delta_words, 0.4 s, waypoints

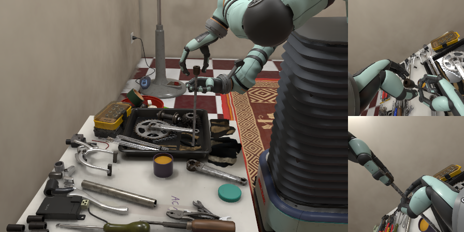R 57 364 855, -44 0 -90, -90 0 44, 0, tips 15 29 91, 16 44 91, 5 38 53. L 61 303 862, 1 100 1, 96 -1 27, 38, tips 12 -14 104, 17 -64 105, 4 -65 105. Camera 969, 0 46 89, 100 0 0

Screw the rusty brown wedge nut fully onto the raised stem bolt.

R right 0 open 1t502509497i501492494m500500500 L left 1 up 2 away 5 ccw 21 tipleft 1t500500500i500500500
